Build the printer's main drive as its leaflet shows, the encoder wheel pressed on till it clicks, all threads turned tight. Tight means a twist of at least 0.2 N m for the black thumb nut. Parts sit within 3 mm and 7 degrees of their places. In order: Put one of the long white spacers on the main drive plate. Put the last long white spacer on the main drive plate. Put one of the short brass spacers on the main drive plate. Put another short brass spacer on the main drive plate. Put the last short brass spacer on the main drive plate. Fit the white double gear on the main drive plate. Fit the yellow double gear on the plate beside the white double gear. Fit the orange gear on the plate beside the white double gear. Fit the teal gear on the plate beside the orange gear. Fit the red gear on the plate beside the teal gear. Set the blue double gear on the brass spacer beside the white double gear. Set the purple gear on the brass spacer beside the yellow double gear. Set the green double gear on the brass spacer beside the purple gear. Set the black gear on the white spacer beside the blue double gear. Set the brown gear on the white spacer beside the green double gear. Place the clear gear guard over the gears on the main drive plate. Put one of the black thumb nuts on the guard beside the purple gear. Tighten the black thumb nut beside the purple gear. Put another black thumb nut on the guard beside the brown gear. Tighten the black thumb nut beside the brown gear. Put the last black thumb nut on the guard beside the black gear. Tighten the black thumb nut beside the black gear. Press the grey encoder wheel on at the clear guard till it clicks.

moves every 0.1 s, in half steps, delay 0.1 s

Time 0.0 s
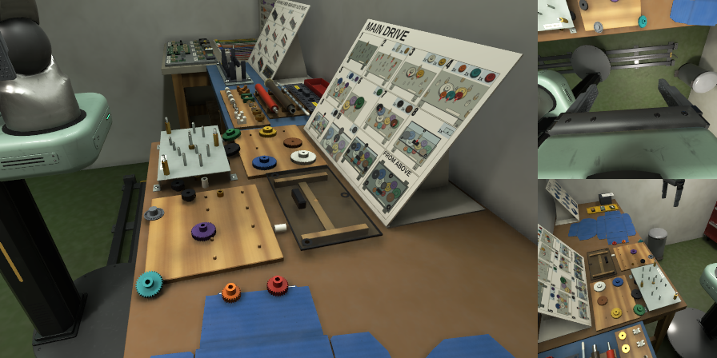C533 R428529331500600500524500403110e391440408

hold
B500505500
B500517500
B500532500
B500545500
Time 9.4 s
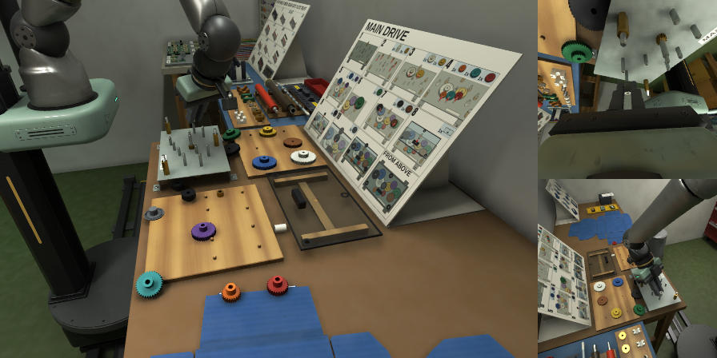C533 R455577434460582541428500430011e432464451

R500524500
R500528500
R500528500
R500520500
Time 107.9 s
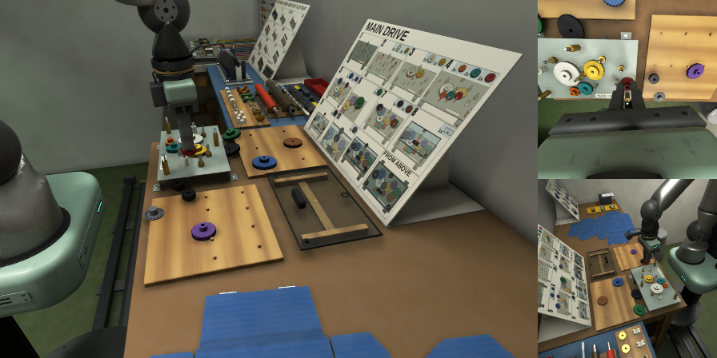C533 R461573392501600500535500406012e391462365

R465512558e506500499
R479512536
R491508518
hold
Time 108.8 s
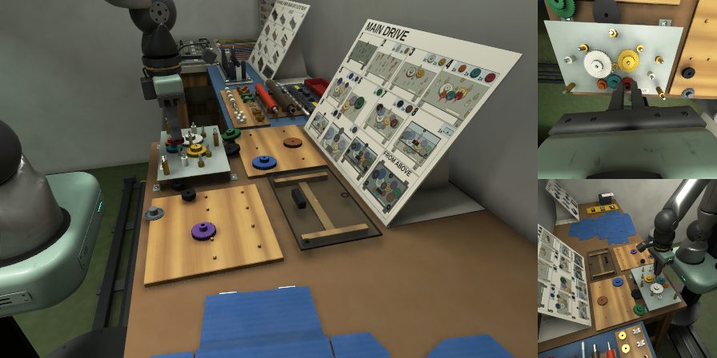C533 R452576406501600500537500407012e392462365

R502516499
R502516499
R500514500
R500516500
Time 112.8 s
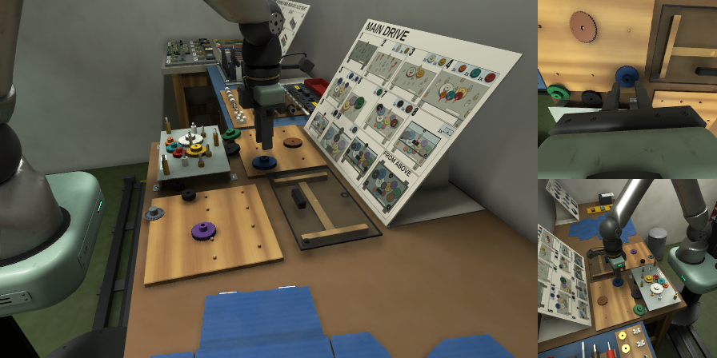C533 R498580405500600500536500407027e440475352

R500500500
R500502500
R500512500
R500522500
R500530500
R501534502
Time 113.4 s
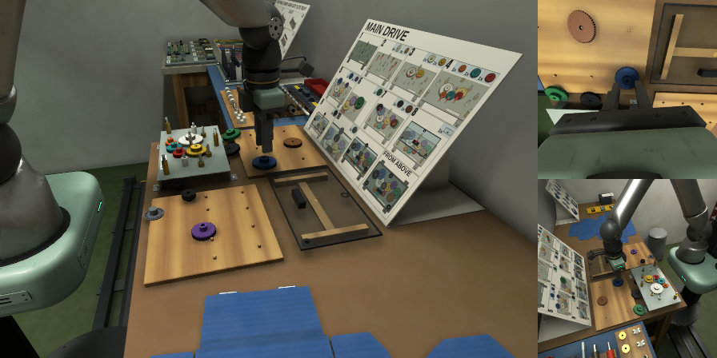C533 R498583405500600500536500407027e441476353

R501528502
R500520500
hold
hold
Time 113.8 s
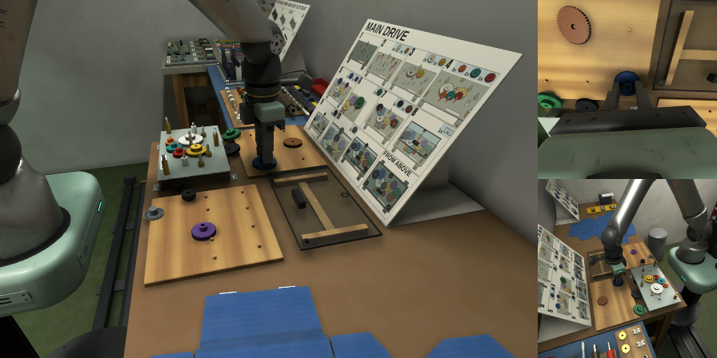C533 R498589405500600500536500407027e444478353

R500500500
R500500500500500500487
hold
hold
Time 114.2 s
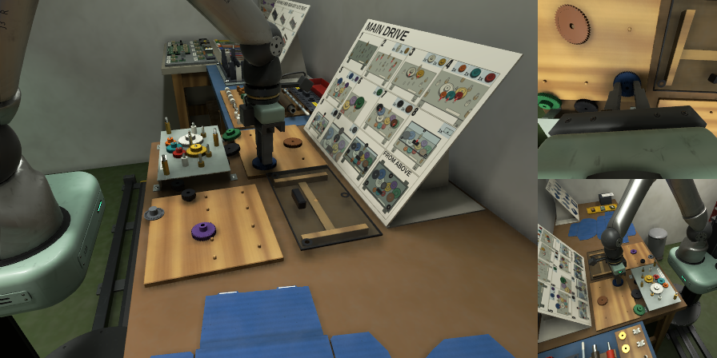C533 R498589405500600500536500407022e445478353

hold
R500500500500500500496
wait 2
R498482501e492496493
R494460505
R475444516500498500500
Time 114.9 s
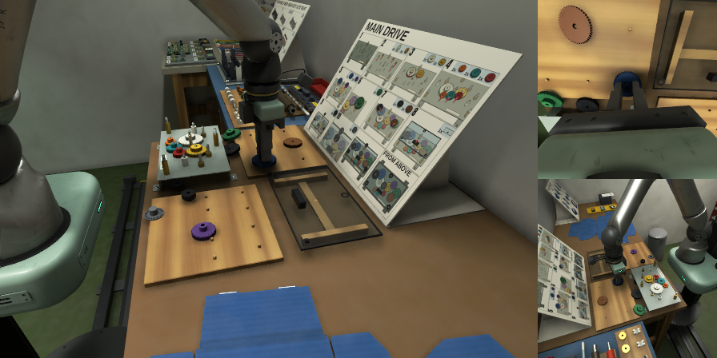C533 R497588405500600500536500407017e444478353

R454436530500494500500
R435438541500492500500
R424450549500492500500
R416466557500490500500
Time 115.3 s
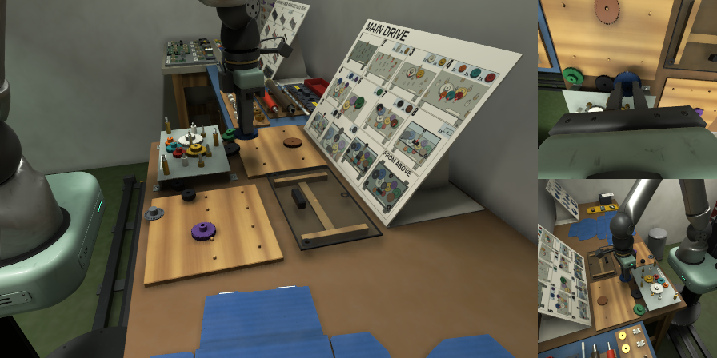C533 R486573412501600500540500409017e432471355

R414480558500490500500
R419500553501492502500
R426514550501492502500
R448520535e504502509
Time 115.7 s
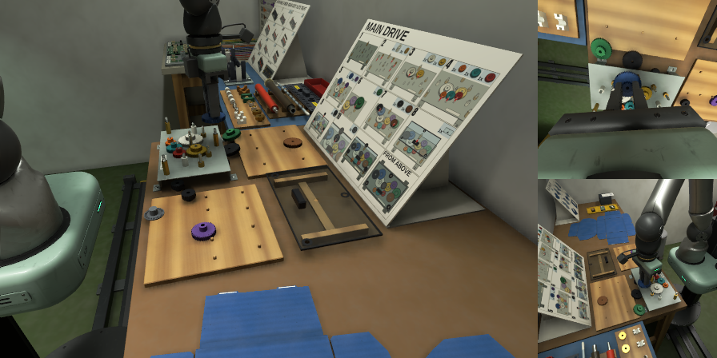C533 R469570423501600500546500411017e422467360

R468516522500496500500
R486510509
hold
hold
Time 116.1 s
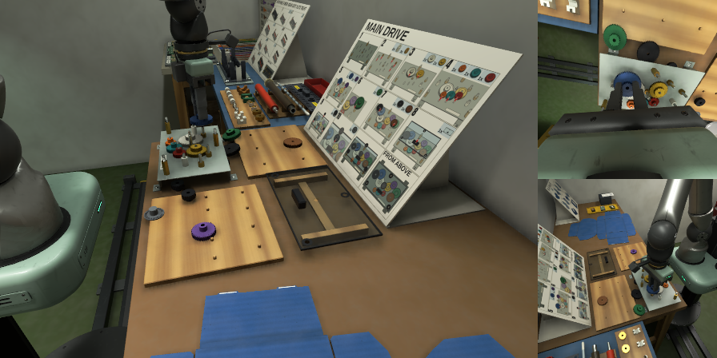C533 R461574429500600500549500413017e422467362

hold
R501510502
R502518504
R501518502
R500514500
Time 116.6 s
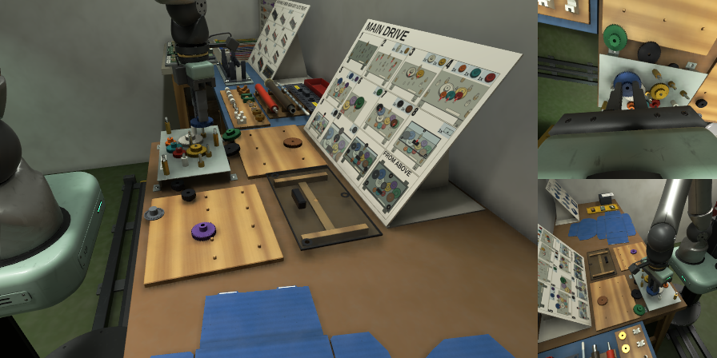C533 R461576429500600500549500413017e424468362

R502516499
R500518500
R500518500
R500516500
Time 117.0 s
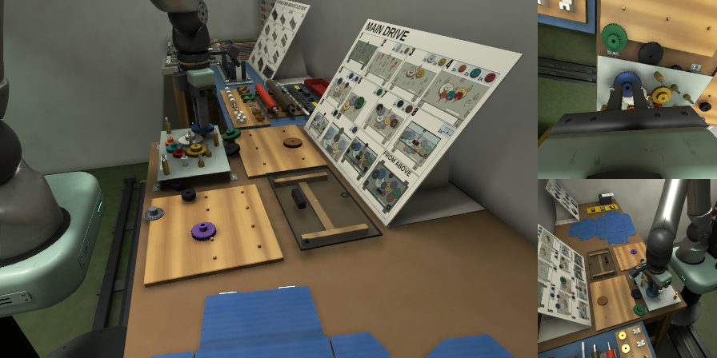C533 R461579429500600500549500413017e427469363

R500510500
R500504500
hold
hold
R500502500500500500510
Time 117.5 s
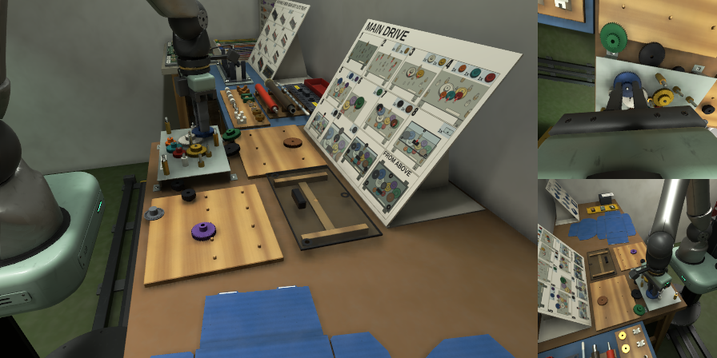C533 R461581429501600500549500413017e428469363

R500502500500500500505
hold
hold
R500500500
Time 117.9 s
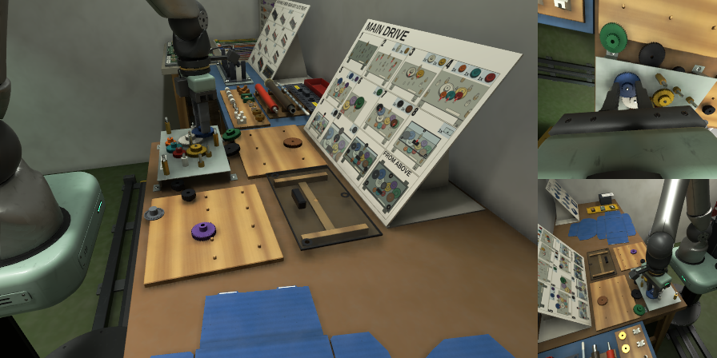C533 R461582429501600500549500413027e428470363

hold
hold
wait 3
R500482500
R501464493
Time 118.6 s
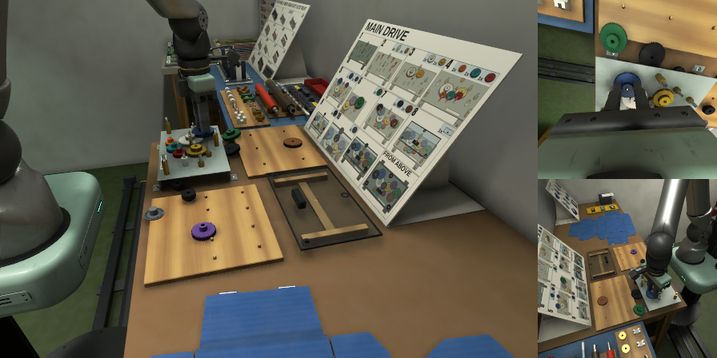C533 R461582429501600500549500413022e428470363

R504456467500502500500
R511458438500504500500
R513474414500504500500
R515496400500504500500
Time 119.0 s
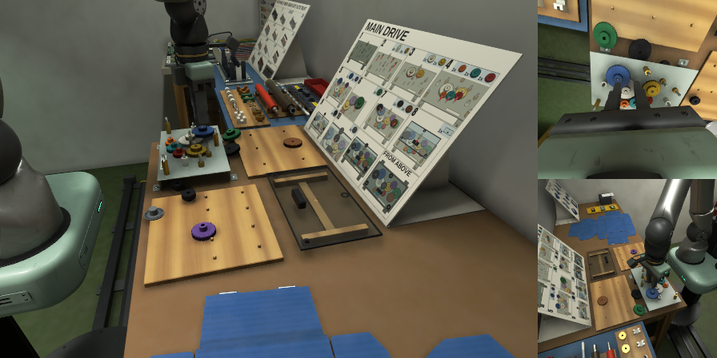C533 R463573422501600501547500412022e417465360

R517508395500506500500
R517514395498506501500
R518516397498504501500
R517516395500504500500
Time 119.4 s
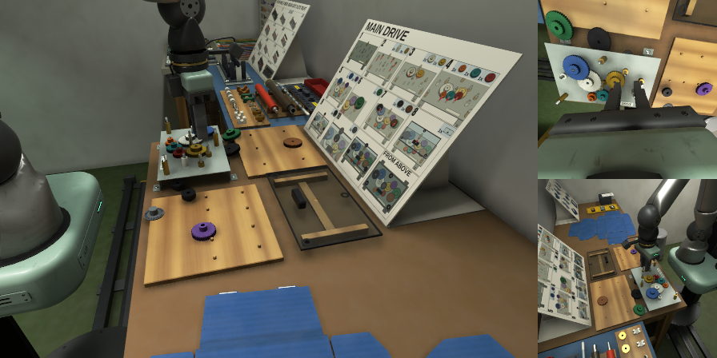C533 R466574399501600501544500410022e403463360

R515514396500504500500
R515514396498506501500
R515516396
R516516398499504498500
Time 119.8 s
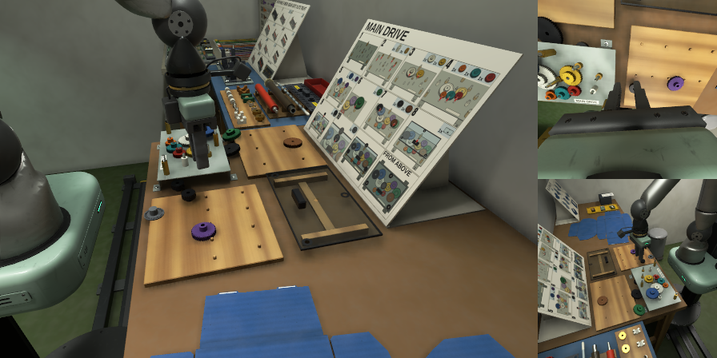C533 R470577376500600501541501409022e401462359

R516514402499506498500
R514512412
R512510435498502501500
R507506459498502501500
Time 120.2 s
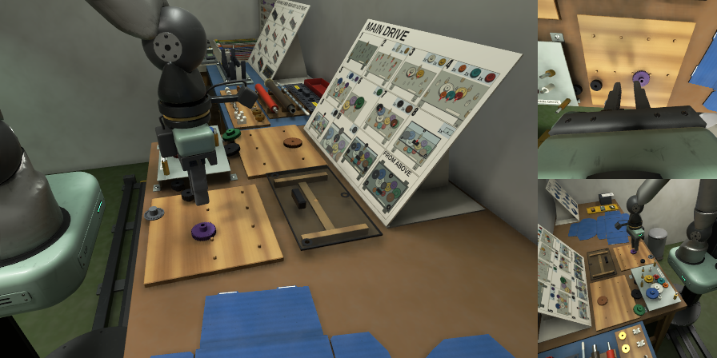C533 R473580354501600501538501407022e404463354

R502502481
hold
hold
hold
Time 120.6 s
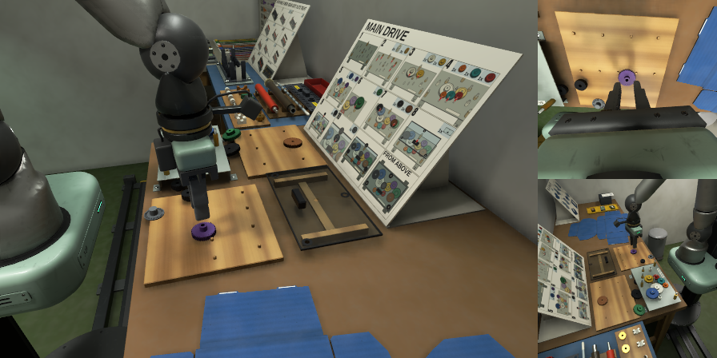C533 R474581349500600500537500407022e406463352

hold
hold
hold
R499500503
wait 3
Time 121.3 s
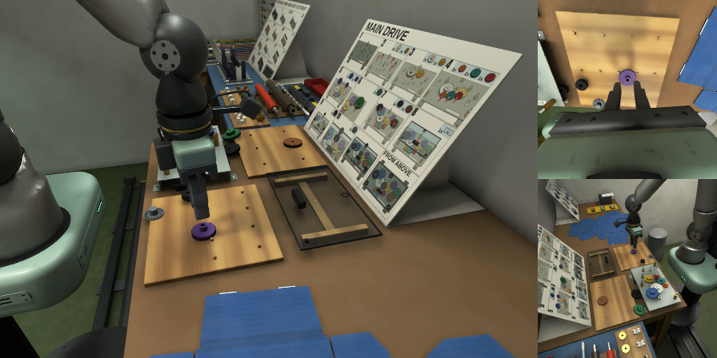C533 R474581349500600500537500407022e406463352

R502512499
R502524499
R502530499e521506475
R502530499e522506472
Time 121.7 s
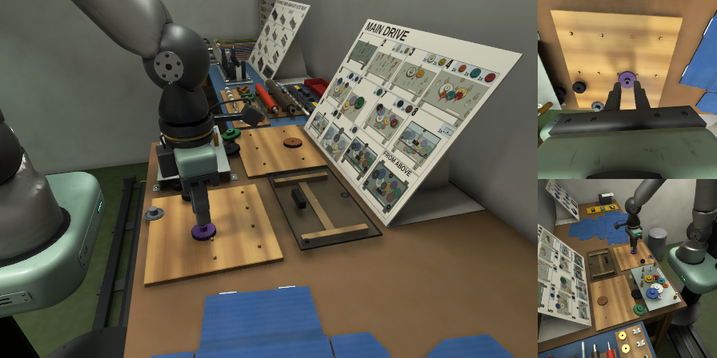C533 R474584349500600500537500407022e408464350

R499526498
R498520501
R500510500
hold
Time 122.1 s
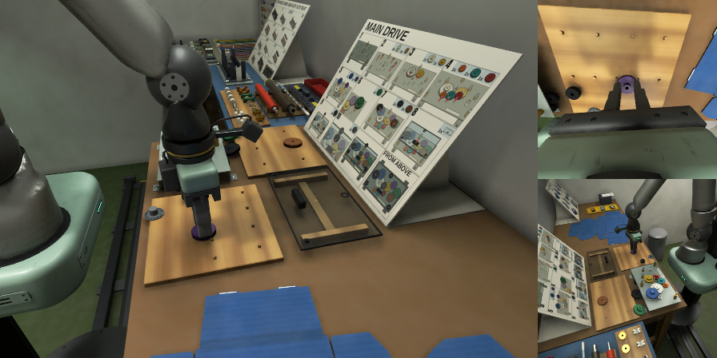C533 R474590349500600500537500407022e412465346

hold
R500500500500500500487
hold
hold
hold
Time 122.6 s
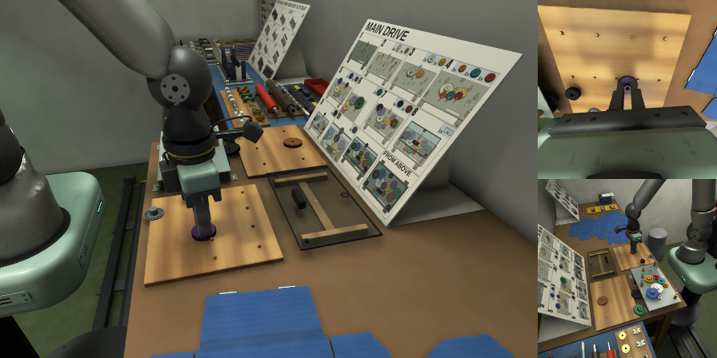C533 R475590349500600500537500407011e412465346

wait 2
R499482503
R499464507
R497454532
R495452560
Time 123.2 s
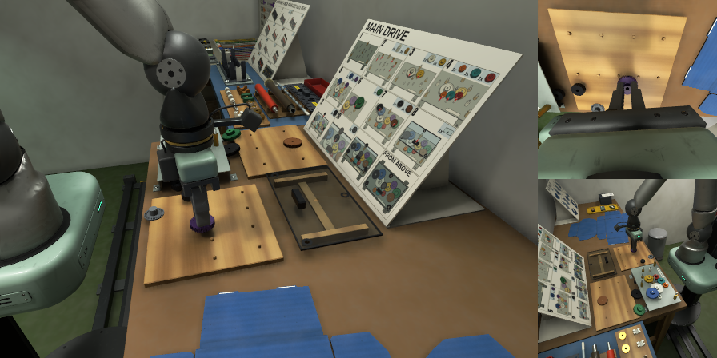C533 R474584350500600500537500407011e409464348

R490462582
R489474595
R488480603
R487482601
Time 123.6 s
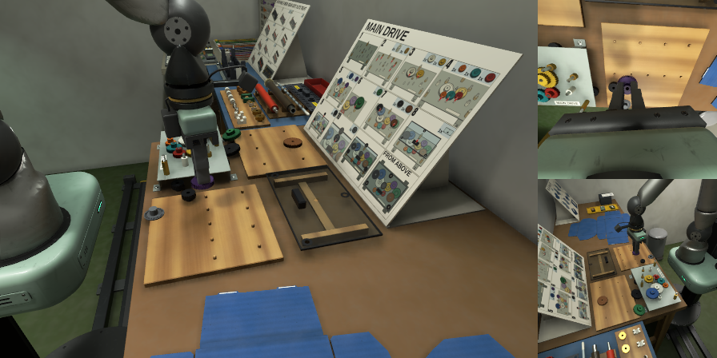C533 R472577367500600500537500407011e402463357

R489484600
R490486602
R489492595
R491498584
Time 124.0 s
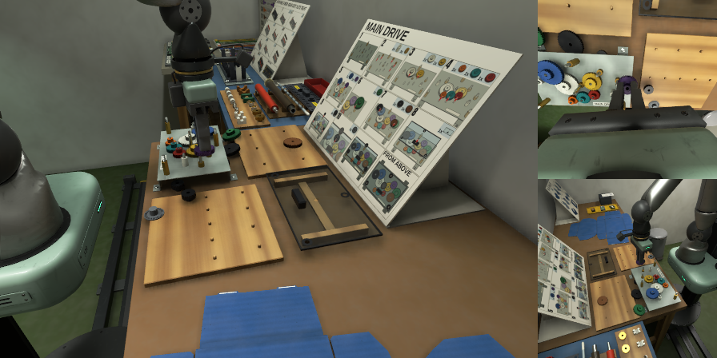C533 R470574389500600500537500407011e402463360

R494502562
R496502539
R498502519
hold
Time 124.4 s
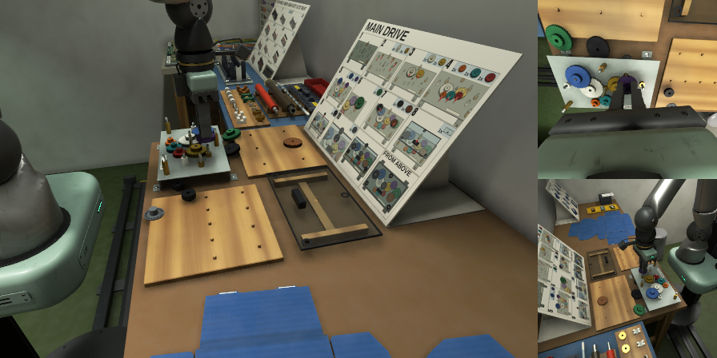C533 R468574404500600500537500407011e408464359

hold
hold
hold
R501510502e515502491
R502520504
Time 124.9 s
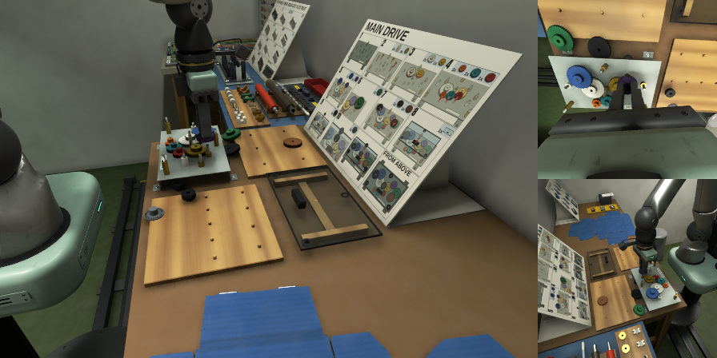C533 R468574404500600500537500407011e409464359

R503522501
R498520501
R500524500
R500526500
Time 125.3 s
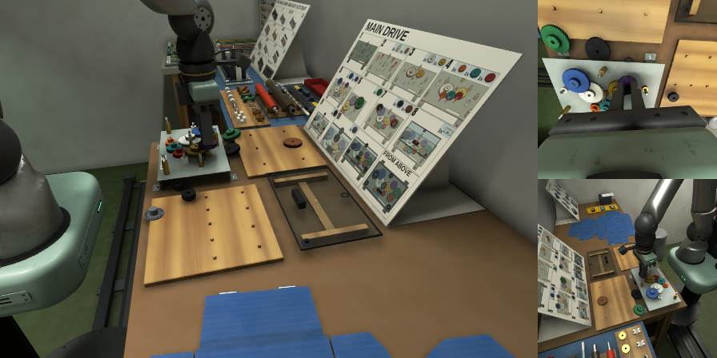C533 R468579404500600500537500407011e414465357

R500516500
hold
hold
R500500500500500500506
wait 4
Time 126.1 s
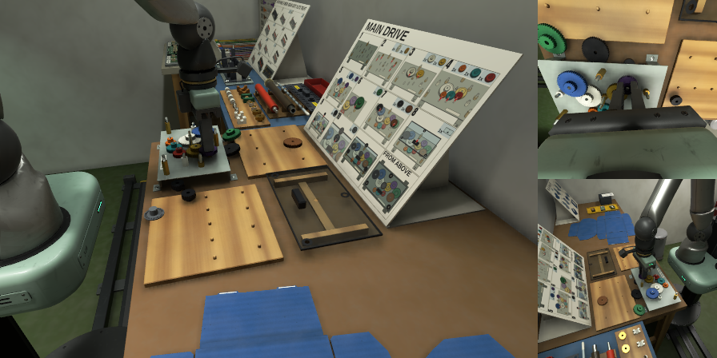C533 R468582404500600500537500407011e417465356

hold
hold
hold
R500484500
R502466504
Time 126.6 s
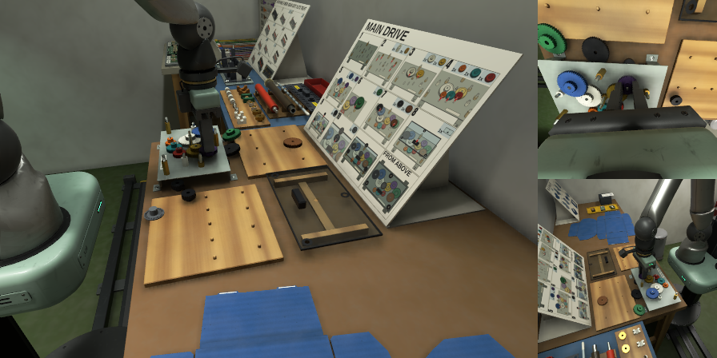C533 R468581404500600500537500407017e417465356

R502450519500498496500
R503446540500496491511
R507466567502494486500
R513498589503492483500
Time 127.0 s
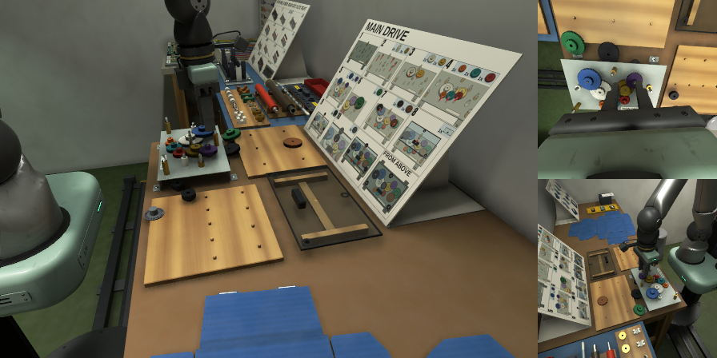C533 R469571411505600501539498408028e409464359

R514520597502492481500
R514530595504492480500
R511536585505492482500
R510538573503494483500e555524536
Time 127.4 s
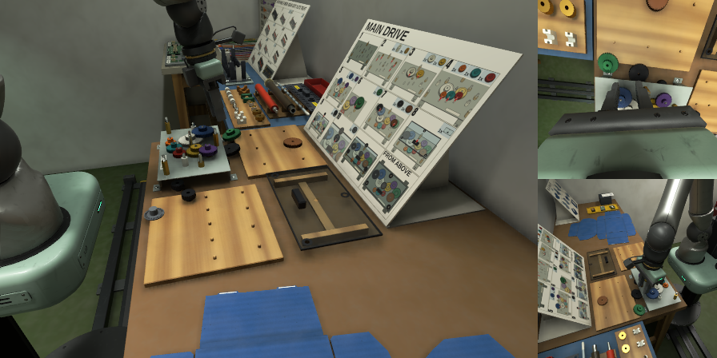C533 R472574429517598503543495410028e421467363

R507530552501496488500e539520531
R504518531501496493500e519512522
R500508515
R502502504502500499500
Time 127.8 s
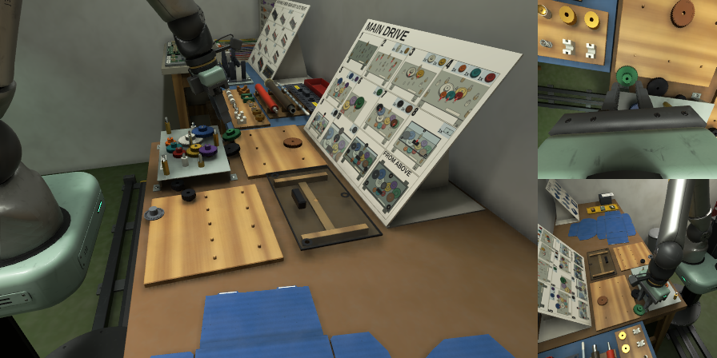C533 R473581441526596505546492412028e430471370

hold
hold
R502510499
R506522499
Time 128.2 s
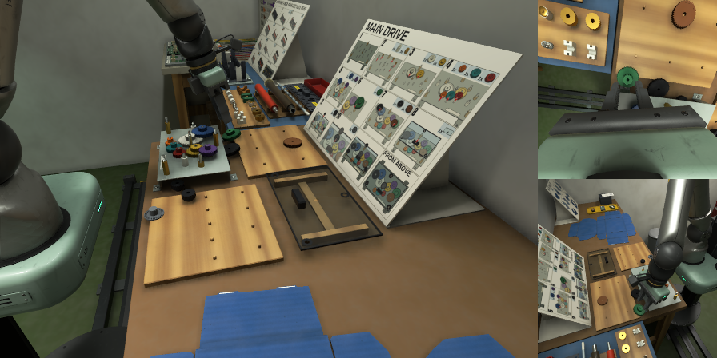C533 R473581442526596506546493412028e430471370

R510530502502500499500
R510532502
R507526501
R504518500
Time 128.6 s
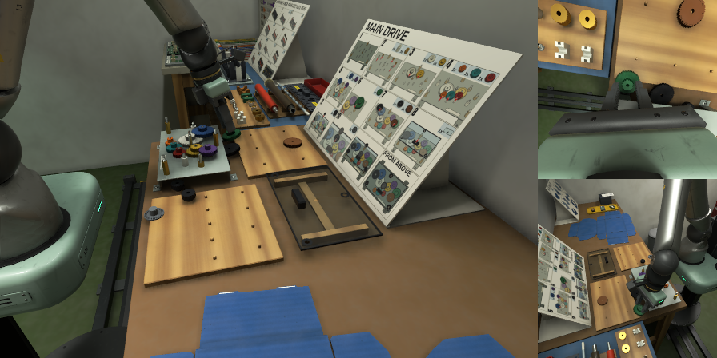C533 R475588442526596507546493412028e434474372

R503510501
hold
hold
R500498500500498500487
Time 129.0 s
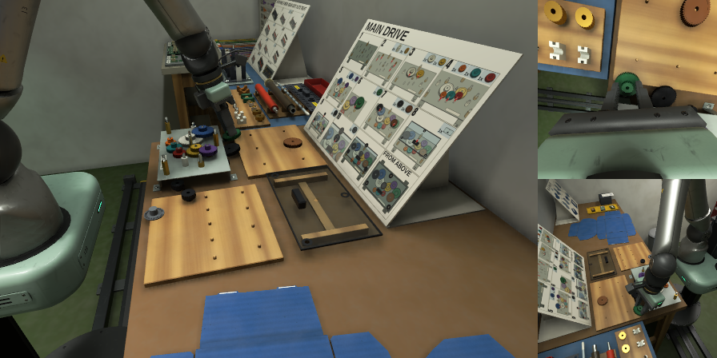C533 R475590442526596507546493412028e436475373

hold
R500500500
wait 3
R500482500
R499462498
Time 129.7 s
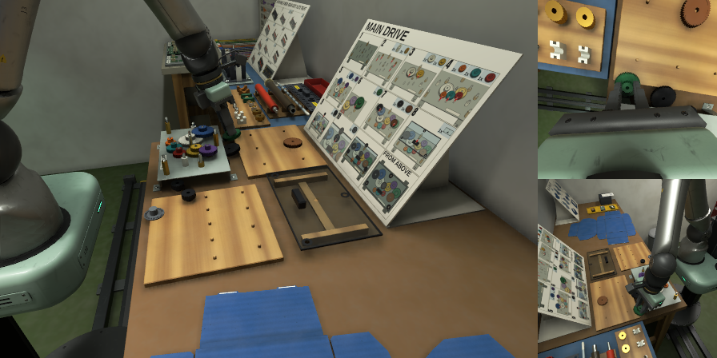C533 R475589442526596507547493412020e436475373

R498438490501500502500
R495424476500500504500
R488432446497500508500
R484452419495500513500e433472452
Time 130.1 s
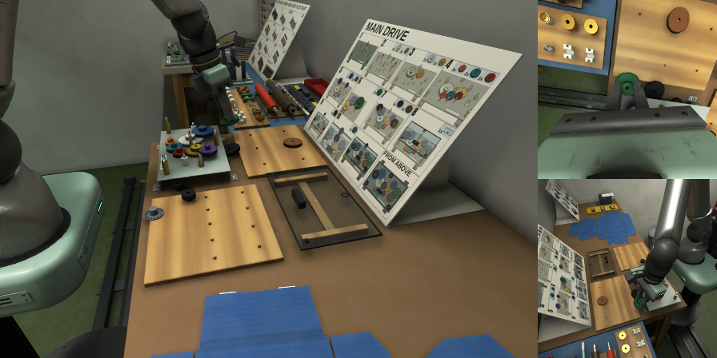C533 R475577440525597507547494412020e428470367

R482470405496500515500
R479484399497500517500
R479500397495498518500
R480510397494498516500
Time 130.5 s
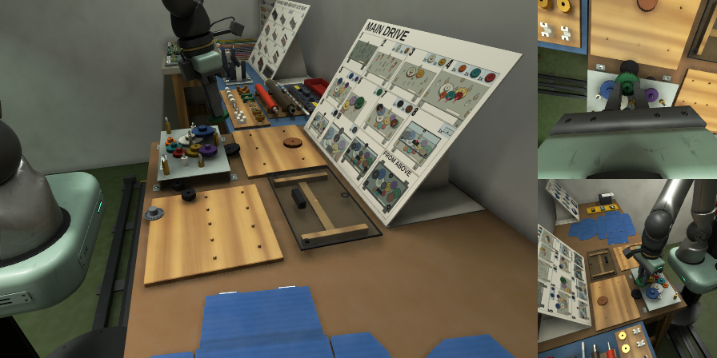C533 R471569420515599505548497412020e410464360

R481518403494500516500
R483520415495500513500
R489518439496500511500
R491510462
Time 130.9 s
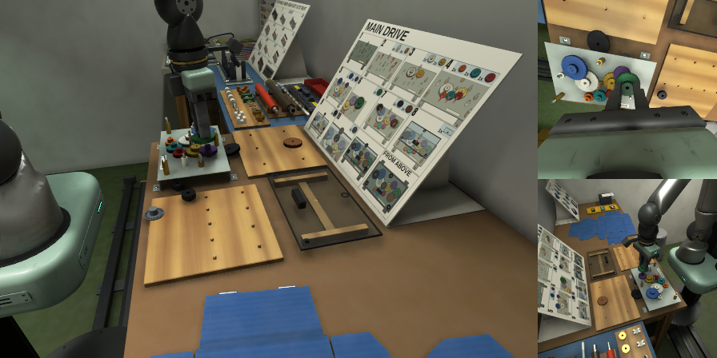C533 R467572399503600502548500413020e400463361

R498506481499500503500
hold
R499500498
hold
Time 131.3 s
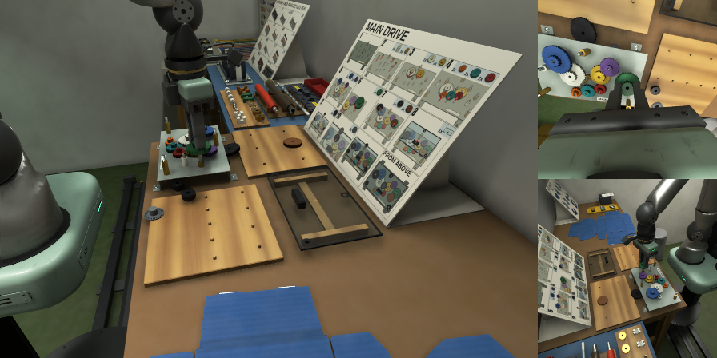C533 R466574394500600501548500412020e400463361

R500500500
hold
R501510502
R501518502
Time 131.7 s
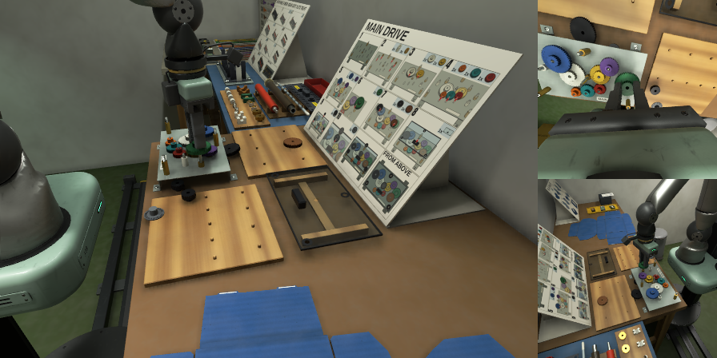C533 R466574393500600501548500412020e399463361

R503520501
R502520499
R502522499
R502522499
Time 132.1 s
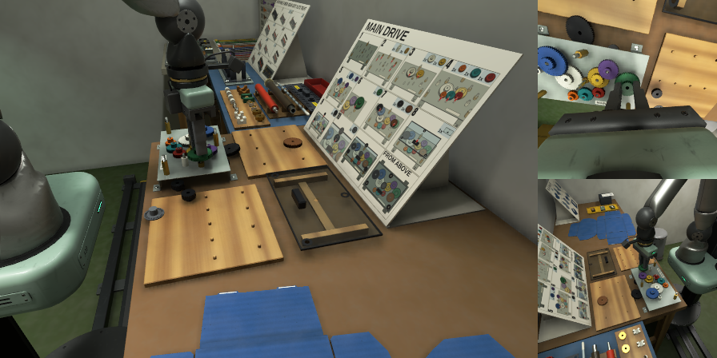C533 R466578394500600500548500413020e404463359

R502514499
R500506500
hold
hold
